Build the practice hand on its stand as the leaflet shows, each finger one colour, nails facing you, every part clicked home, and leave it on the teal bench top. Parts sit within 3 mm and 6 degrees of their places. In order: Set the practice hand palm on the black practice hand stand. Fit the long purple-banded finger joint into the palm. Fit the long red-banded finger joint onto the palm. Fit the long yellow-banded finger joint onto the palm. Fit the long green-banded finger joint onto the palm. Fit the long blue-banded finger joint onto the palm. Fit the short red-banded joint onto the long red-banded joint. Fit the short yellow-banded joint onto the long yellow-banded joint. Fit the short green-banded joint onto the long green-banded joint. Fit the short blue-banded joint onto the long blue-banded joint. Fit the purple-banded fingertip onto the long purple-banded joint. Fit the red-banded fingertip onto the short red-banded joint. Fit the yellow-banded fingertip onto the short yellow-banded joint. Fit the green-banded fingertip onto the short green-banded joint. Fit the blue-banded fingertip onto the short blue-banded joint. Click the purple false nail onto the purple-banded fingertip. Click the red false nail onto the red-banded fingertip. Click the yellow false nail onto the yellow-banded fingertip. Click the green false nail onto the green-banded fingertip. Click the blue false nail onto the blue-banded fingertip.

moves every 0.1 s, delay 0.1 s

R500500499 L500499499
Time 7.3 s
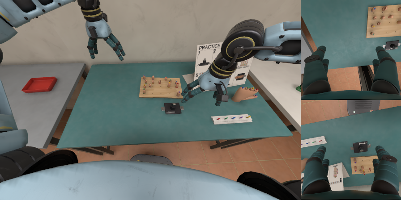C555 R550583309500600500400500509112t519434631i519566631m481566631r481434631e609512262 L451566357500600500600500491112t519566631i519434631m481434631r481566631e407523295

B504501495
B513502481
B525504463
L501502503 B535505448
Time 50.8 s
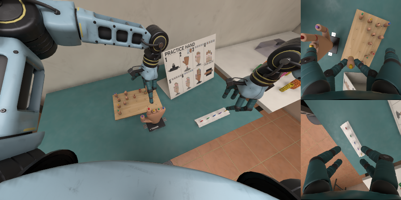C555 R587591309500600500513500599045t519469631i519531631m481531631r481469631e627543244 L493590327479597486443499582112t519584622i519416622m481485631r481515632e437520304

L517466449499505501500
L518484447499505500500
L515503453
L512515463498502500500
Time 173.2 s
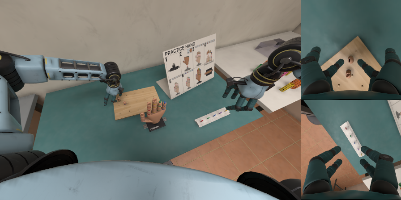C555 R587591309500600500513500599045t519469631i519531631m481531631r481469631e627543244 L444629343477597510538500592112t519584622i519423625m481475631r481525631e401541297

L499506499i500494497
hold
hold
L500500499
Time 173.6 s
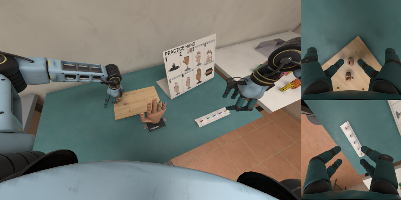C555 R587591309500600500513500599045t519469631i519531631m481531631r481469631e627543244 L444631343477597510538500592112t519584622i519416622m481475631r481525631e401543298

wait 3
Lm500507502r500493502
Lm500517495r500483495
Lm500517495r500483495
Lm500517494r500483494
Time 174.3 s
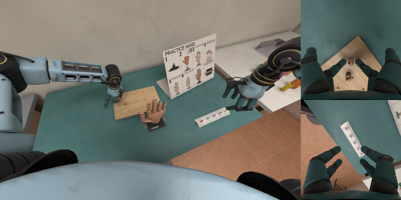C555 R587591309500600500513500599045t519469631i519531631m481531631r481469631e627543244 L444631343477597510538500592112t519584622i519416622m481484630r481516630e402543298

Lm500516493r500484493
hold
hold
hold
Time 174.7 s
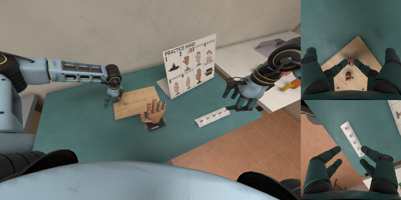C555 R587591309500600500513500599045t519469631i519531631m481531631r481469631e627543244 L444631343477597510538500592112t519584622i519416622m481486629r481514629e402543298

hold
L500488499
L502475498500499500500
L510458493500495500500
L519448486500491500500
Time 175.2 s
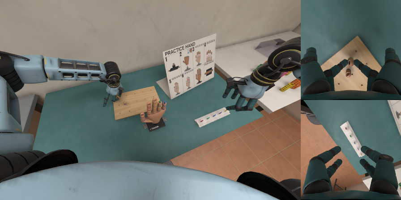C555 R587591309500600500513500599045t519469631i519531631m481531631r481469631e627543244 L445626342477597510537500593112t519584622i519416622m481486629r481514629e401541297

L531441480500487500500e513473503
L539440475499484500500
L544441473499482501500
L546441471499481500500
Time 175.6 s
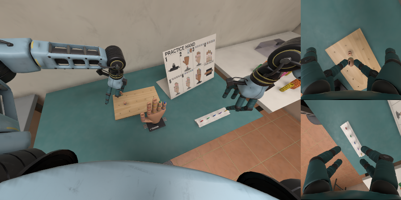C555 R587591310500600500513500599045t519469631i519531631m481531631r481469631e627543244 L456606336476597507522499598112t519584622i519416622m481486629r481514629e403533297

L546442471499481500500
L546442470499481500500
L547443470499480500500
L548445469499480500500e541471501
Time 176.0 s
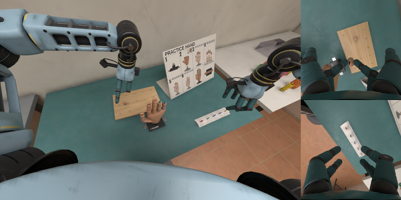C555 R587591309500600500513500599045t519469631i519531631m481531631r481469631e627543244 L472585326475597501499499600112t519584622i519416622m481486629r481514629e413523299

L552451468499481500500e545472500
L555458466499482500500e548475498
L556472465499484499500
L555487466499486499500
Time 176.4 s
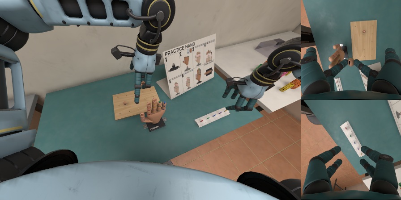C555 R587591310500600500513500599045t519469631i519531631m481531631r481469631e627542244 L491568315475597495476499597112t519584622i519416622m481486629r481514629e428513300

L546503472499489499500
L534515479499492499500
L519521487499495499500
L508521494
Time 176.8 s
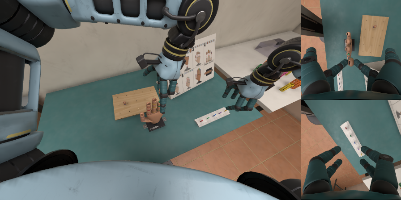C555 R587591310500600500513500599045t519469631i519531631m481531631r481469631e626542244 L506569306476597491464499593112t519584622i519416622m481486629r481514629e443511300

L501515498500499499500
hold
hold
hold
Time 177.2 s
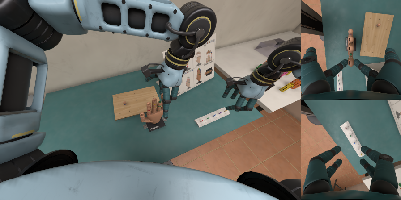C555 R587591310500600500513500599045t519469631i519531631m481531631r481469631e627542244 L508574305476597491463500593112t519584622i519416622m481486629r481514629e445513301

L496500497500499499500
L492502496500498500500
L491504495500497500500
L493506496500496500500
L496507497
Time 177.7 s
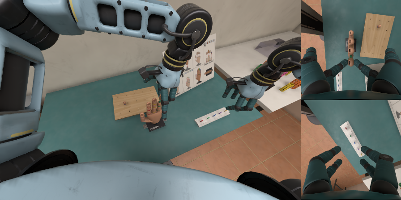C555 R587591310500600500513500599045t519469631i519531631m481531631r481469631e626542244 L506575304477597490461500592112t519584622i519416622m481486629r481514629e443513301

L498507499
L499507499
L499507499
L499507499
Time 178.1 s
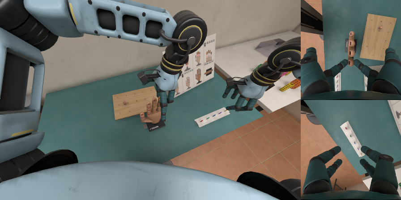C555 R587591310500600500513500599045t519469631i519531631m481531631r481469631e626542244 L505578304477597489458500591112t519584622i519416622m481486629r481514629e443513301

L498506499
L498506499
L498507499
L498507499
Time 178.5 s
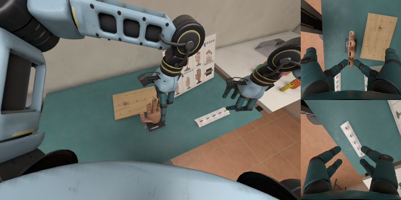C555 R587591310500600500513500599045t519469631i519531631m481531631r481469631e627543245 L506579304477597490458500591112t519584622i519416622m481486629r481514629e443514302

L498507499
hold
hold
L499501499
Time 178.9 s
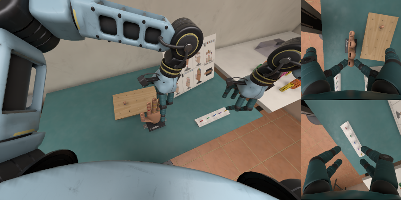C555 R587591310500600500513500599045t519469631i519531631m481531631r481469631e627543245 L505581304478597490458500591112t519584622i519416622m481486628r481514629e442515302

L499498499
L499498499
L499498499
hold
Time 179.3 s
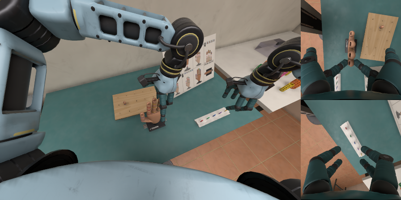C555 R587591310500600500513500599045t519469631i519531631m481531631r481469631e627542244 L505580304477597489458500591112t519584622i519416622m481486629r481514629e443514302

hold
L499499499500497500500
L499499498500494500500
hold
L499499499500497500500
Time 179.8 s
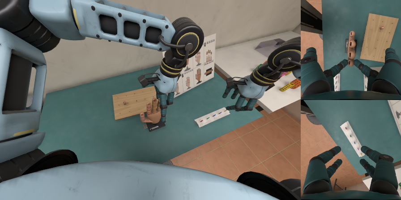C555 R587591310500600500513500599045t519469631i519531631m481531631r481469631e626542244 L505580304477597489456500590112t519584622i519416622m481486629r481514629e443514302

L499499499
hold
hold
Lm500491500r500509500
Lm500492498r500508498
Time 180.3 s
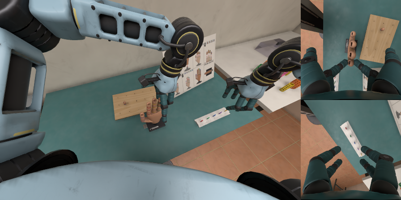C555 R587591310500600500513500599045t519469631i519531631m481531631r481469631e626542244 L505580304477597488453500588112t519584622i519416622m481486629r481514629e443514302

hold
L499500499m500491500r500509500
Lm500495502r500505502
Lm500498503r500502503
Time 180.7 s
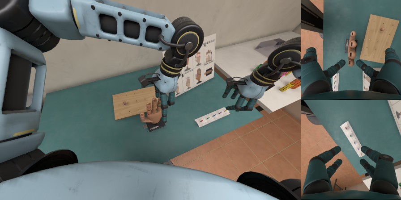C555 R587591310500600500513500599045t519469631i519531631m481531631r481469631e626543244 L505580304477597488453500588112t519584622i519416622m481478627r481522627e443514302

hold
Lm500501502r500499502
hold
hold
L498488499t500485507i500522509
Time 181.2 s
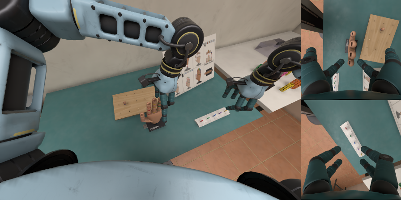C555 R587591310500600500513500599045t519469631i519531631m481531631r481469631e626542244 L505580304477597488453500588112t519584622i519416622m481475631r481525631e443514302

L496476498500503499500t500470509i500530509
L485469496501510499500t500473508
L472472494501519498500t500481503i500517502
L457483493501527498500t500486501i500514501
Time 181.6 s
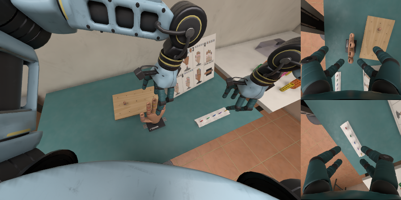C555 R587591310500600500513500599045t519469631i519531631m481531631r481469631e626542244 L503572303478597490460500592098t519556631i519442631m481476631r481524631e440512300

L448497495500533497500t500488500i500513500
L448514502500536497500t500488500i500513500
L455526510500538497500t500489500i500512500e452521497
L464534516500539497500t500488500i500512500e460525498
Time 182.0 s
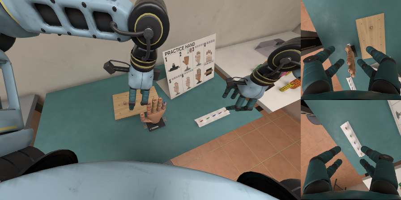C555 R587591310500600500513500599045t519469631i519531631m481531631r481469631e627543244 L486572303480598500498500600068t519541631i519457631m481476631r481524631e423513298

L471537519499539497500t500488500i500512500e466527498
L475540521499539497500t500489500i500512500
L477540522499539497500t500495500i500506500
L477541523499539497500t500496500i500505500
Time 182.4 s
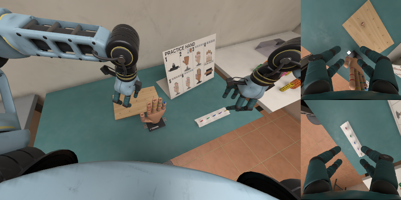C555 R587591310500600500513500599045t519469631i519531631m481531631r481469631e627543244 L476586310486599507545500589041t519527631i519470631m481476631r481524631e409523297

L477542524498538498500i500502500m500502500r500498500
L476543526498538498500t500495498i500507498m500507498r500493498
L475544527498538498500t500499500i500503500m500499500r500501500
L475546527498537498500m500498500r500502500e482523491
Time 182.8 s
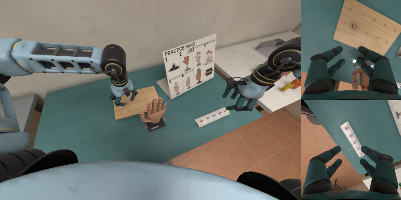C555 R587591310500600500513500599045t519469631i519531631m481531631r481469631e627543244 L468601319493599508581501559032t519523630i519475630m481479630r481521630e400533295

L476547526498535498500e489520494
L480546522498530499500
L485542518499523499500
L490535510500514499500
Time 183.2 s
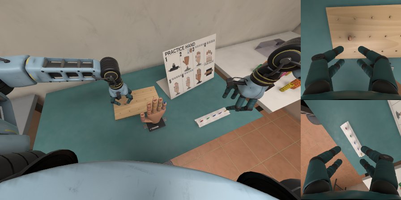C555 R587591310500600500513500599045t519469631i519531631m481531631r481469631e627543244 L461617328498600506598500522032t519524631i519476631m481476631r481524631e396541293

L495527504
L498516500
hold
hold
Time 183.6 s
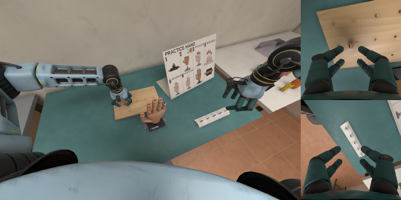C555 R587591310500600500513500599045t519469631i519531631m481531631r481469631e627543244 L459626330499600506599500513032t519524631i519476631m481476631r481524631e396545293

hold
L500506500500499500500
L500512500500498500500
L500514499
L500511499
